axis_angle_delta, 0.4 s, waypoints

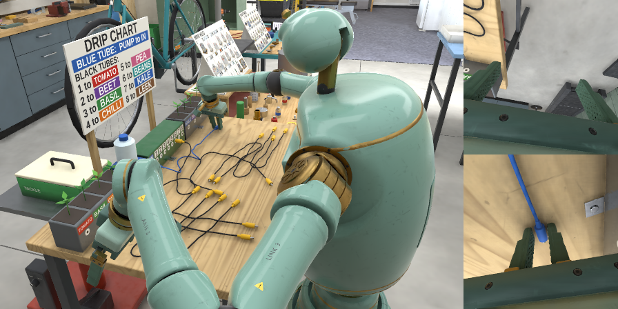R 580 -559 14, -5 -30 -95, 99 -17 0, 21. L 458 360 166, 43 -1 -90, 0 100 -1, 110. Base. Camera 63 799 692, 28 -83 -49, -95 -31 -2

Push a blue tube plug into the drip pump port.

right position: 0.0 0.0 -0.1; rotation: -0.04 -0.43 0.90 0.3; gripper: 0.0
left position: 0.0 0.0 0.0; rotation: 0.25 0.46 0.85 0.4
base: 0.0 0.0 0.0
